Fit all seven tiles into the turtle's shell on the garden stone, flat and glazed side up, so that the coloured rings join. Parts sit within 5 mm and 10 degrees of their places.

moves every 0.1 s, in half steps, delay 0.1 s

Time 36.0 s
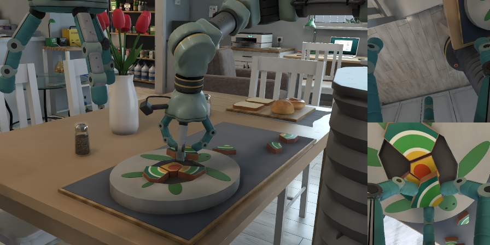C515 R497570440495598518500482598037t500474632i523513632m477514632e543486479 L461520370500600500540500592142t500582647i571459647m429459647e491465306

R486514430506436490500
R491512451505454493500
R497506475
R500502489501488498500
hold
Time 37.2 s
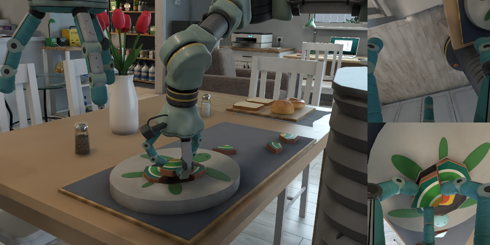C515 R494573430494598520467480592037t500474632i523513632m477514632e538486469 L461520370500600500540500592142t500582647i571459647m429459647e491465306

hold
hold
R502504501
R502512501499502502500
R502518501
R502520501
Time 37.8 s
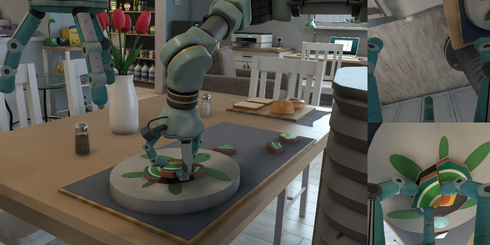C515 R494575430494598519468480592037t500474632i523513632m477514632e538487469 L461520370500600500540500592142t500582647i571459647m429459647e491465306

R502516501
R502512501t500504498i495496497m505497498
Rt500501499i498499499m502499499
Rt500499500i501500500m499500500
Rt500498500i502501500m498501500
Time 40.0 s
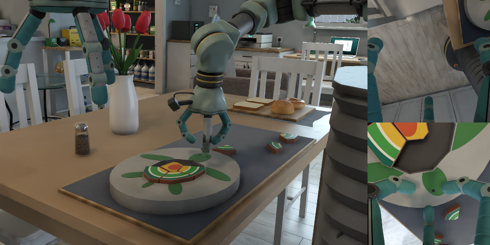C515 R514571466497600509505492599044t500470633i526515633m474515632e569486505 L461520370500600500540500592142t500582647i571459647m429459647e491465306

R572520629488540497500
R564530611490536498500
R547532583493528497500
R533524558494520498500
R518512531
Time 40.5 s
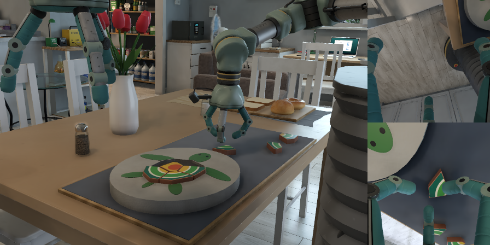C515 R527576490500600501532499595044t500470633i526515633m474515632e589490515 L461520370500600500540500592142t500582647i571459647m429459647e491465306

hold
hold
hold
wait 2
R501498498
R499498497
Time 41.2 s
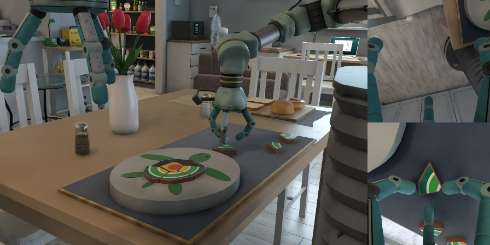C515 R529577493500600500535500594044t500470633i526515633m474515632e590491515 L461520370500600500540500592142t500582647i571459647m429459647e491465306

hold
hold
hold
hold
R503518499
R500536500
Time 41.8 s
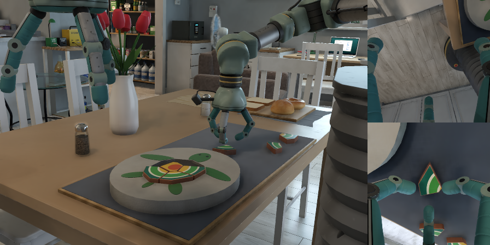C515 R528578493500600500535500594044t500470633i526515633m474515632e590491515 L461520370500600500540500592142t500582647i571459647m429459647e491465306

R500544500
R500532500t500505500i496498500m503498500
R503516499t500506500i496497500m504498500
Ri496497500m504498500
Rt500501500i496497500m504498500
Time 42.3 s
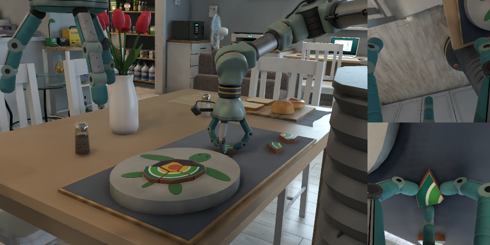C515 R528584493500600500535500594036t500475633i523513633m477514633e589495514 L461520370500600500540500592142t500582647i571459647m429459647e491465306

R503498499t500498500i499500500m500499500
Rt500501499i497498498m503498498
Rt500504498i494497496m505496497
Rt500505498i492496496m507496496
R501496498i493496496
R501486498
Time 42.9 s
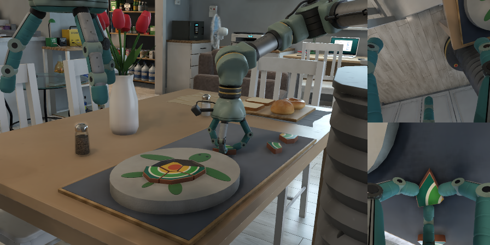C515 R528585493500600500535500594033t500475632i521512632m478512632e589495514 L461520370500600500540500592142t500582647i571459647m429459647e491465306

R501472498500502500500
R496454494500512500500i494497497
R492440488500526500500t500504498
R481434477500550500500
R475438466500570500500
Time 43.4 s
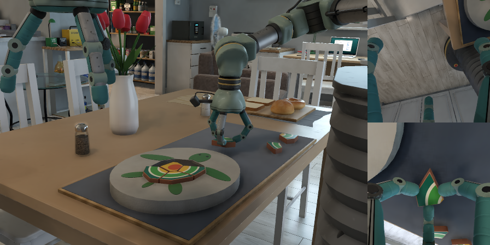C515 R527576491500600500547500588033t500476632i521512632m478512632e589491515 L461520370500600500540500592142t500582647i571459647m429459647e491465306

R467458459500588500500
R462478455500600500500
R459492452500606500500
R459496452500610500500
R460496450500610500500
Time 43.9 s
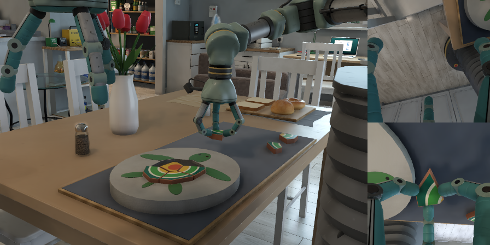C515 R518571482500600500594500535033t500476632i521512632m478512632e580493511 L461520370500600500540500592142t500582647i571459647m429459647e491465306

R459498452500610500500
R459498452500610500500
R459498452500608500500
R459496452499610502500
R459496452499608502500
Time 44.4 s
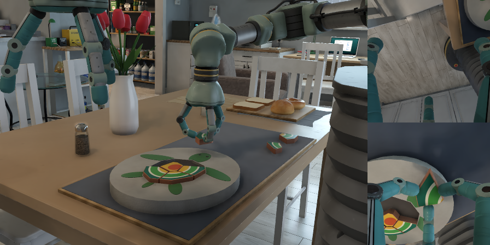C515 R509571471500600500590500457033t500476632i521512632m478512632e570498505 L461520370500600500540500592142t500582647i571459647m429459647e491465306

R459496452499610502500
R459498452498610499500
R459500452498610499500
R459504452498608499500
R464508456500598500500
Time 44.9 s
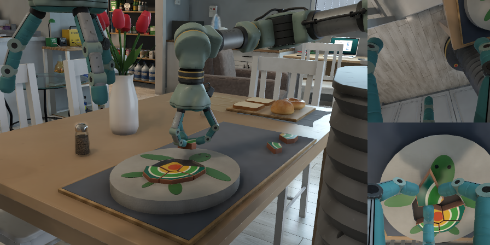C515 R500571461500600500530500405033t500476632i521512632m478512632e561505496 L461520370500600500540500592142t500582647i571459647m429459647e491465306

R470512462500586500500
R477512472500566500500t500504497i495497498m507497496
R484508481499546502500
R493504491499526502500
R498500495
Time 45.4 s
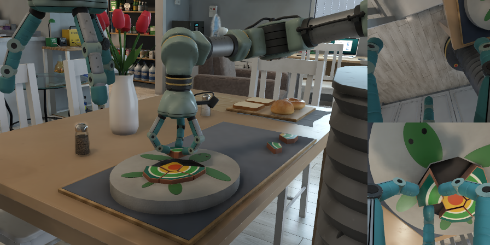C515 R494574455500600500483500401033t500476631i521512632m478513632e556510490 L461520370500600500540500592142t500582647i571459647m429459647e491465306

R503498499
R503496499500500500500
hold
R502498501
R502504501
R504512500500498500500
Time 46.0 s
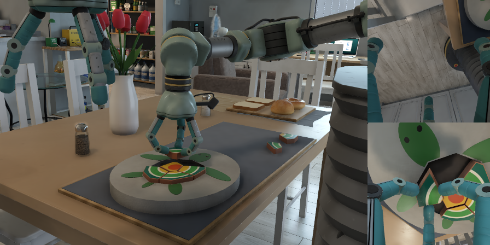C515 R494574455500600500482500402033t500476631i521512632m478513632e556510490 L461520370500600500540500592142t500582647i571459647m429459647e491465306

R504518500
R504520501
R502518501
R502514501t500503499i495498498m505497498
R502508501t500501499i498499499m502499499
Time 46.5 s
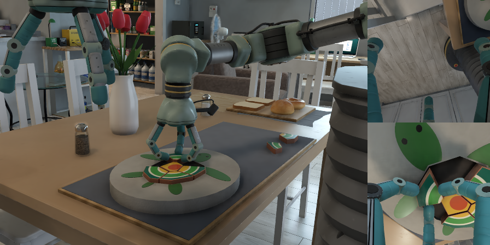C515 R494578455500600500483500402033t500476631i521512632m478513632e556513489 L461520370500600500540500592142t500582647i571459647m429459647e491465306

Rt500499500i501500500m499500500
Rt500498500i502501500m498501500
Rt500497500i502501500m498501500
hold
Ri502501500
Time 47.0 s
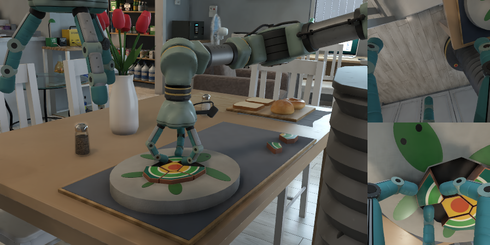C515 R494579455500600500483500402039t500472631i524514633m476514632e556513489 L461520370500600500540500592142t500582647i571459647m429459647e491465306

Rt500499501
hold
R503486499m499500500
R506472502
R517454511
R536448523500498500500t500498500i501501500m498501500
R564458540500496500500
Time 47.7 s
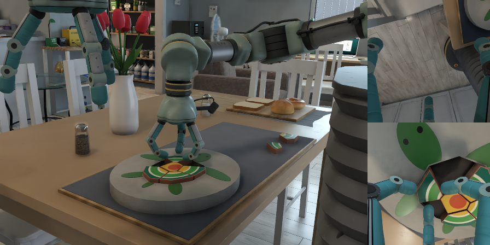C515 R495574456500600500483500402041t500472632i525514633m475514632e558509492 L461520370500600500540500592142t500582647i571459647m429459647e491465306

R590476557i501501500m499501500
R613492574500494500500
R626496584500494500500
R633498589501492498500
R633498589501492498500
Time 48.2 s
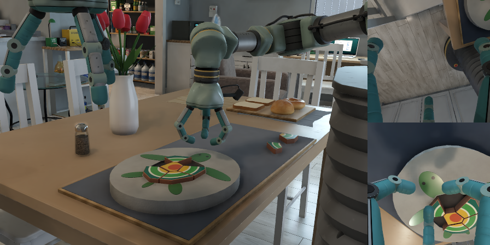C515 R516570470499600500486500401044t500470632i526515633m474515632e580507508 L461520370500600500540500592142t500582647i571459647m429459647e491465306

R634498587501492498500
R634498587500494500500
R634504587500494500500
R632510586500494500500
R621522580501494498500
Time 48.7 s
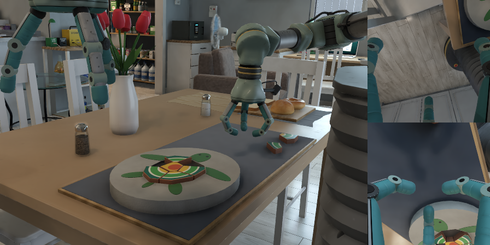C515 R545571489499600500492500400044t500470632i526515633m474515632e612502518 L461520370500600500540500592142t500582647i571459647m429459647e491465306

R606530569501494498500
R579530550
R555524535500496500500
R529512518
R514504508
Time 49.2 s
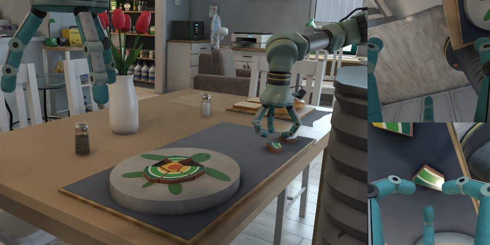C515 R563577502500600500495500400044t500470632i526515633m474515632e630499519 L461520370500600500540500592142t500582647i571459647m429459647e491465306

hold
hold
hold
R503520499
R503540499
R503546499
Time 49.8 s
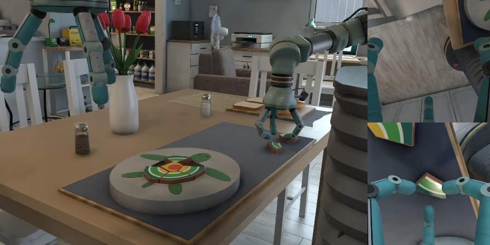C515 R565580502500600500496500400044t500470632i526515633m474515632e630500518 L461520370500600500540500592142t500582647i571459647m429459647e491465306

R501534498t500502500i496498500m503498500
R501516498t500510500i496497500m504498500
Rt500506500i496497500m504498500
Rt500504500i496497500m504498500
Rt500498500i499500500m501500500
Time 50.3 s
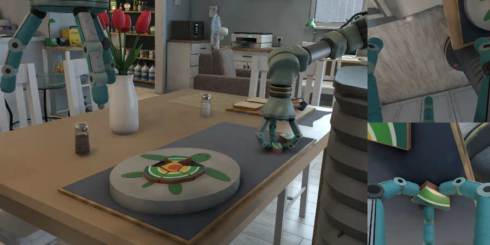C515 R565585502500600500496500400034t500476633i522512633m477513633e630502518 L461520370500600500540500592142t500582647i571459647m429459647e491465306

Rt500500499i497499498m503498498
Rt500503498i494497496m506496497
R501498498t500504498i492496496m507496496
R501496498
R501486498
R499472497500502500500
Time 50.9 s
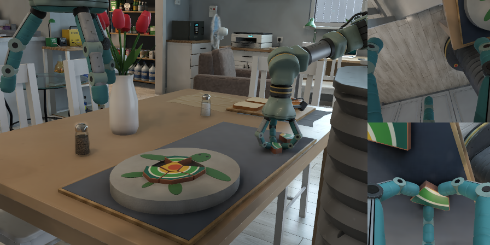C515 R565585502500600500496500400033t500476632i521511632m478512632e630502518 L461520370500600500540500592142t500582647i571459647m429459647e491465306

R487454489501504498500i493497496
R468440477499508497500
R441430458500514496500
R417430442498522493500e398500503
R395448427499526491500
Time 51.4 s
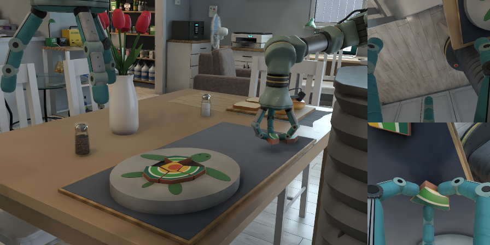C515 R558575498501600500490500401033t500476632i521511632m478512632e621501519 L461520370500600500540500592142t500582647i571459647m429459647e491465306

R381470419499530491500
R375488414499532491500
R373494412499532491500
R375496413499532491500
R375496413499532491500
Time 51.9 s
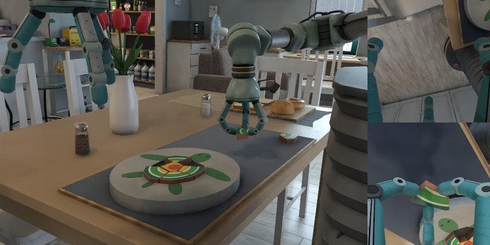C515 R532570481508600498468501405033t500476632i521511632m478512632e588506512 L461520370500600500540500592142t500582647i571459647m429459647e491465306

R375498413502532490500
R373498412502532490500
R373498412502532490500
R376498415502532490500
R387502421503528493500
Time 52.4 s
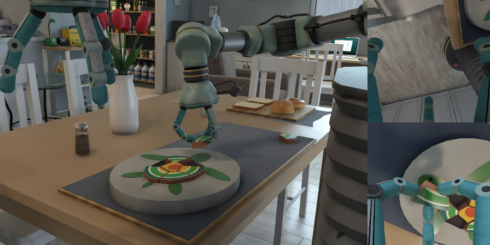C515 R505570462516599496446505416033t500476632i521511632m478512632e557507492 L461520370500600500540500592142t500582647i571459647m429459647e491465306

R402508432503526493500
R428514448501520496500
R451514466501514498500
R474510483
R491504494502502501500
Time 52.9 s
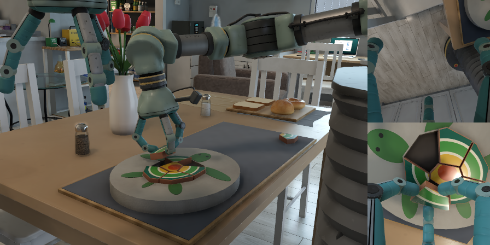C515 R487572450520598494434509426033t500476632i521511632m478512632e543507473 L461520370500600500540500592142t500582647i571459647m429459647e491465306

Ri493498496m508498496
hold
hold
Ri492498496
hold
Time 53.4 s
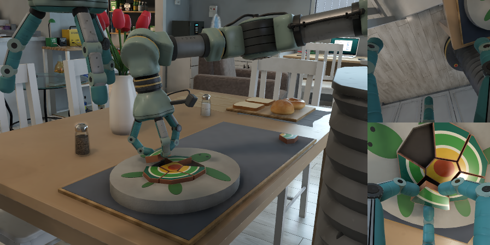C515 R486573449520598495434510426033t500476632i522511632m478513632e542507473 L461520370500600500540500592142t500582647i571459647m429459647e491465306

R504496501
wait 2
R506498502498502499500
R507502503498504499500
R507506503
R506510502
R504514500
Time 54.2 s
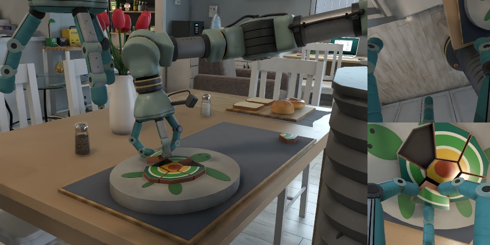C515 R487574450520598494432509427033t500476632i522511632m478513632e543508473 L461520370500600500540500592142t500582647i571459647m429459647e491465306

R503518499
R503516499
R502512501t500502499i494499497m506498497
R504506501t500501499i498500499m502499499
Rt500499500i501500500m499500500
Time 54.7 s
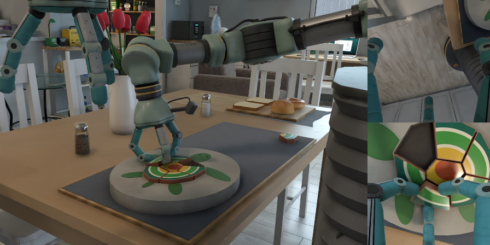C515 R487578450520598494432510427033t500476632i522512632m478513632e543510472 L461520370500600500540500592142t500582647i571459647m429459647e491465306

Rt500498500i502501500m498501500
Rt500497500i502501500m498501500
Ri502501500
Rt500498500i501501500
Rt500499501i501501500
R504494500t500499501
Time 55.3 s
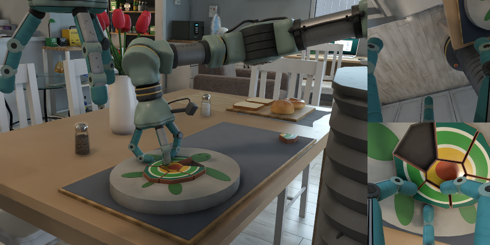C515 R487578450520598494432509427040t500472632i524513633m476514632e543511472 L461520370500600500540500592142t500582647i571459647m429459647e491465306

R504486500i500501500
R506474502
R517460511499498502500
R534456524499496502500t500496500i503502500m497502500
R558464544499492504500t500494502i505503503m495503503
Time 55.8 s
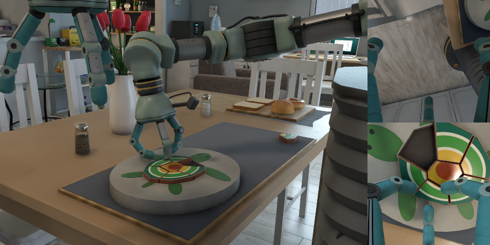C515 R489573451520598494433509426042t500471633i525514633m475514632e545508477 L461520370500600500540500592142t500582647i571459647m429459647e491465306

R581480562498490506500i504503502
R602492579499486508500t500498501
R614498588499484508500
R621498592500482506500i501500500
R621496592500482506500t500500501
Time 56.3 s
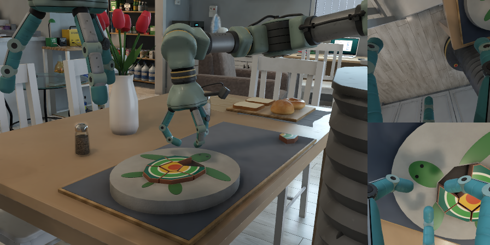C515 R509571467515599495441505420051t500467634i529517635m471517635e565508499 L461520370500600500540500592142t500582647i571459647m429459647e491465306

R623496591500482506500t500499501
R621498590500482506500
R621498592500482506500
R621498592501482509500
R621498592502482507500
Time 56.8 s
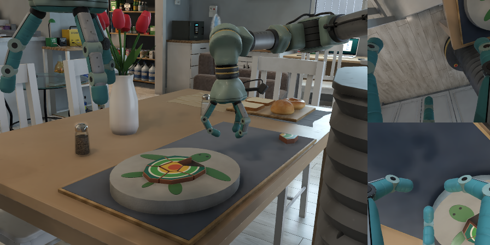C515 R534571487510599497452502412052t500466635i529517635m471517635e595505515 L461520370500600500540500592142t500582647i571459647m429459647e491465306

R621496590502480507500
R621496590502482507500
R621498590502482507500
R621500592502482507500
R618504589502482507500
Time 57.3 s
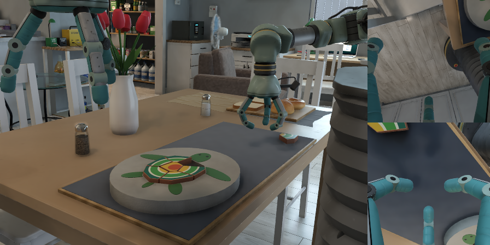C515 R560571507504600498464500407052t500466635i529517635m471517635e627498519 L461520370500600500540500592142t500582647i571459647m429459647e491465306

R607516583502484507500
R594526571502486505500
R573528554503490503500
R550522537503492503500
R527510519
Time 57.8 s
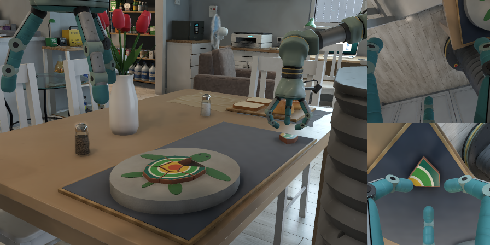C515 R579576522500600500474500404052t500466635i529517635m471517635e645492516 L461520370500600500540500592142t500582647i571459647m429459647e491465306

R512502507
R504498500
hold
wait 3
R500498496
R498498493
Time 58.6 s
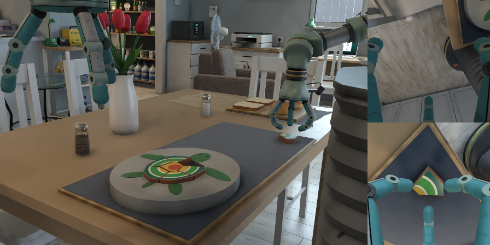C515 R580577524500600500475500403052t500466635i529517635m471517635e646492516 L461520370500600500540500592142t500582647i571459647m429459647e491465306

hold
R500496496
hold
hold
R503520499
R503544499
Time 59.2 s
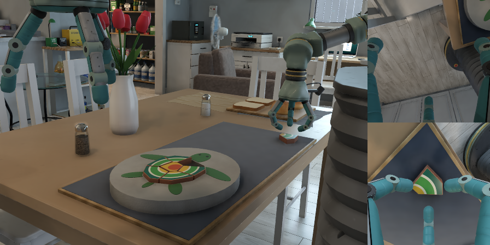C515 R580577523500600500475500403052t500466635i529517635m471517635e646492516 L461520370500600500540500592142t500582647i571459647m429459647e491465306

R503550499
R501536498t500505498i496498498m503498498
R501516498t500506498m504498498
Ri496498498m504498498
Ri496498499
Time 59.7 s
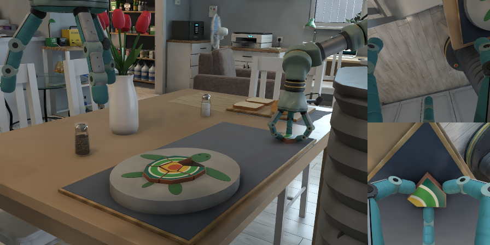C515 R580585523500600500475500403044t500471633i526515633m474515634e644495517 L461520370500600500540500592142t500582647i571459647m429459647e491465306

R501498498t500496501i495497500
Rt500497500i499499499m503498498
Rt500500499i496498498m506497497
Rt500504498i494497496m508496496
Rt500505499i493497496m508496496
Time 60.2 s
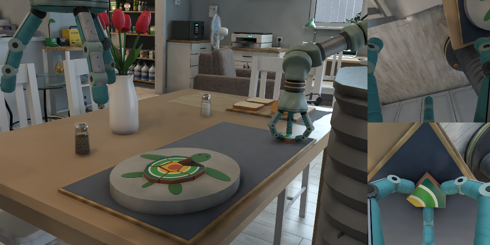C515 R580585523500600500475500403042t500469633i524513632m475514632e644495517 L461520370500600500540500592142t500582647i571459647m429459647e491465306

hold
R501494498
R501484498
R500472496500498500500
R489452485500494500500
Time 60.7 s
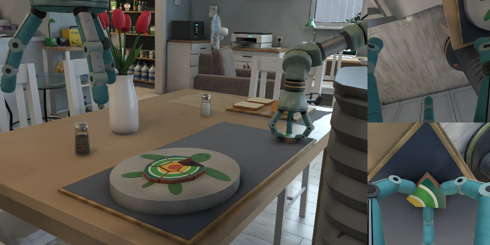C515 R580583523500600500475500403041t500470633i524513632m475513632e644494517 L461520370500600500540500592142t500582647i571459647m429459647e491465306

R475438471499488502500
R451428451499478504500
R433430431498468506500
R412448412500458506500
R401470401499454508500
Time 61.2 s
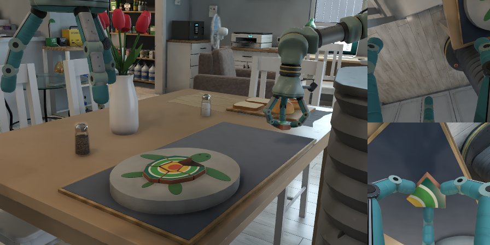C515 R569570513497600499492499400041t500470634i524513632m475513632e640494518 L461520370500600500540500592142t500582647i571459647m429459647e491465306

R395488395499450508500e392534512
R394494392501450509500e388534507
R394496392501450509500e377530501
R394498392500450511500
R393498394500452511500
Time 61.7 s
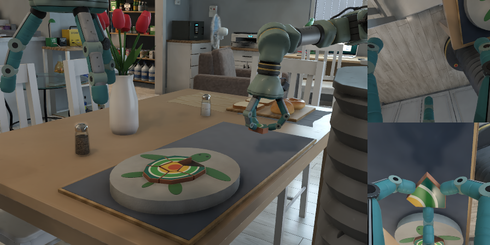C515 R546569490492600497529499404041t500470634i524513632m475513632e616501519 L461520370500600500540500592142t500582647i571459647m429459647e491465306

R395496395502452511500
R396496393504452512500
R395496395504450512500
R393498394504450512500
R395498396505452510500
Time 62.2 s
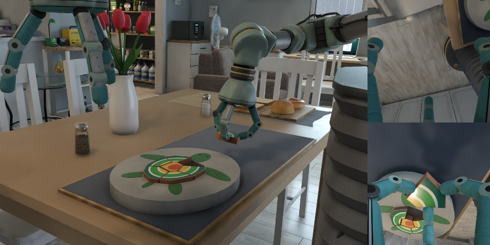C515 R523569468485599495561505421041t500470634i524513632m475513632e588507512 L461520370500600500540500592142t500582647i571459647m429459647e491465306

R405502403505456510500
R417508416505462510500
R439512437503472508500
R457512455502480507500t500504498i493498498m508497497
R479508477
